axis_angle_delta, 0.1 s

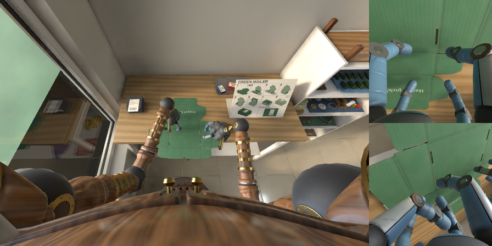R 492 -174 925, 22 44 -87, 82 41 41, 0, tips 0 35 122, 30 0 179, 0 30 179, -30 0 179. L 599 89 891, 10 1 -100, -71 70 -7, 97, tips 0 56 179, 64 0 179, 0 -62 179, -62 0 179. Base. Head -1 62. Camera 100 -2 1835, 47 -1 -88, -2 -100 0

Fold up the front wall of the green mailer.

right position: -3.4 1.9 0.4; rotation: 0.94 0.12 -0.31 9.6; thumb: 0.0 0.0 -0.1; index: 0.0 0.1 0.0; middle: 0.0 0.1 0.0; ring: -0.1 0.0 0.0
left position: -0.2 -3.6 -0.2; rotation: -0.16 0.98 -0.11 2.6; gripper: 10.4; thumb: 0.0 0.4 0.0; index: 0.2 0.0 0.0; middle: 0.0 -0.2 0.0; ring: -0.2 0.0 0.0
base: 0.0 0.0 0.0
head: 0.1 0.0
